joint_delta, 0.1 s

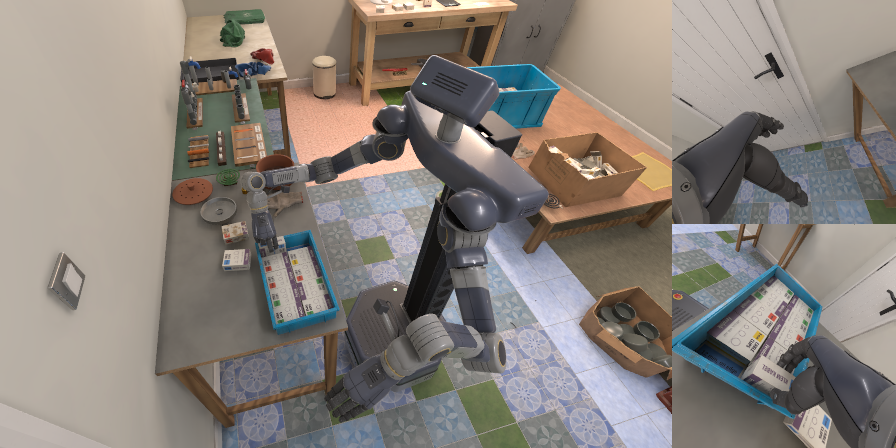R joints 35 54 -51 68 72 -94 -70, 530 -178 91, 0 -8 -100, 2 100 -8, 29, tips 15 24 124, 24 68 126, 6 68 125, -10 43 56, -22 42 51. L joints 76 58 -43 102 58 -94 13, 463 425 265, 10 -15 -98, -98 -21 -7, 96, tips 15 12 123, 21 -106 124, 4 -106 125, -13 -107 122, -28 -104 102. Torso joints 608. Base. Camera 592 641 1070, -24 -63 -74, -94 34 1

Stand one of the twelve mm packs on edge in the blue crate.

R491500487504479505513485t501517495i499491498m500493498r500499500l501500500 B500500500
